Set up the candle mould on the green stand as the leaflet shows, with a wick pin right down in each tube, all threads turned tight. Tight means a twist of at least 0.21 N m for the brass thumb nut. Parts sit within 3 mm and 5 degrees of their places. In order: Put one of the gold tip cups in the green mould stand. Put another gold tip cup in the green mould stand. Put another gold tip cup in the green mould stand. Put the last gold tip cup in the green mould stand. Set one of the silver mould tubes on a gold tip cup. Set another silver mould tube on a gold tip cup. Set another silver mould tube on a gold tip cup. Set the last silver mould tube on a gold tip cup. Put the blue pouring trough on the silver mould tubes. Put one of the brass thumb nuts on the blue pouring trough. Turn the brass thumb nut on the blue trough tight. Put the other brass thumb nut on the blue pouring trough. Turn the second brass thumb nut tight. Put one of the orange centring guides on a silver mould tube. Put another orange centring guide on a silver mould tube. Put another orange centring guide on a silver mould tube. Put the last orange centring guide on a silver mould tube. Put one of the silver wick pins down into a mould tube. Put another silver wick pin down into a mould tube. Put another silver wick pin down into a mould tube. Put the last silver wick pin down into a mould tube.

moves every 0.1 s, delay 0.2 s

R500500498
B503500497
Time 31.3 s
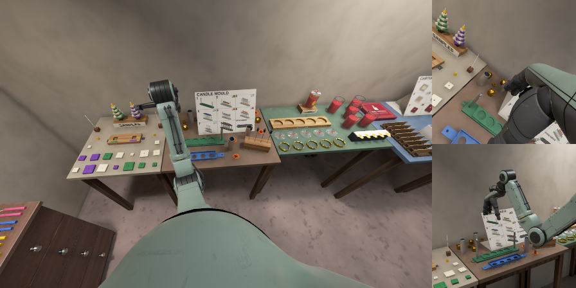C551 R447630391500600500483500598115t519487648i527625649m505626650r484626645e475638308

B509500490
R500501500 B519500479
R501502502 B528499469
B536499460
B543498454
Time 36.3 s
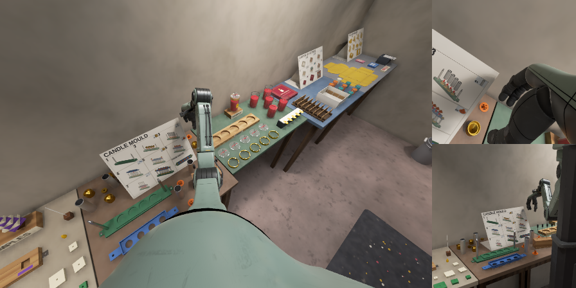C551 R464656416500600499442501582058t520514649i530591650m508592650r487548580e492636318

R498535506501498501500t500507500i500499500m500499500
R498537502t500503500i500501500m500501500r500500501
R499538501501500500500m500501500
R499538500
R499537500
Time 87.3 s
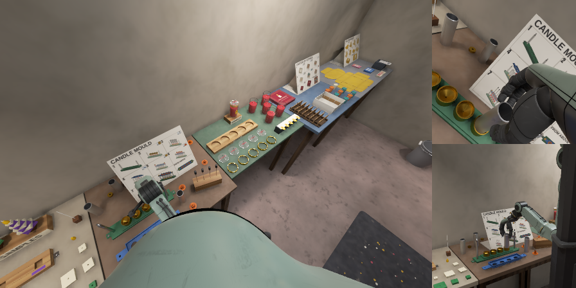C551 R415697327501600502429500570044t520524649i531588649m508588650r487549575e495667248

R504476501
R513473502499498500500r500500501
R527473503499495500500r500500501
R538477504499493500500
R544487505499490500500
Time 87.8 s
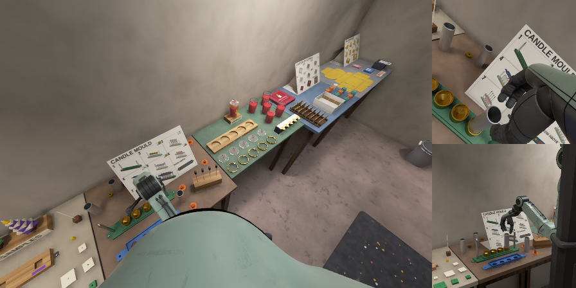C551 R417686327501600502428499569044t520525649i531588649m508588650r487548579e493667250

R546498505499489500500
R546512506499490499500
R541524505499491499500
R532531504499494499500
R523530503499496499500
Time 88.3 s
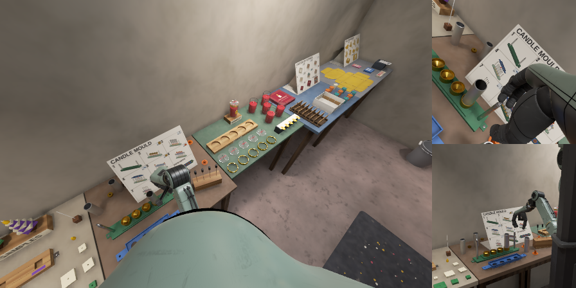C551 R440682330499600501417499556044t520525649i531588649m508588650r487548580e497667247

R513524501
R506516500
R502507500
hold
hold
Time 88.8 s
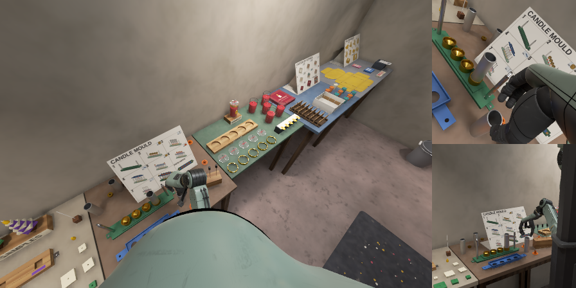C551 R451695331500600500413500550044t520525649i531588649m508588650r487548580e499667242

R500506500
R500513500
R500515499
R501515499t500501500m500498500
R501513500t500505500i499496500m500495500
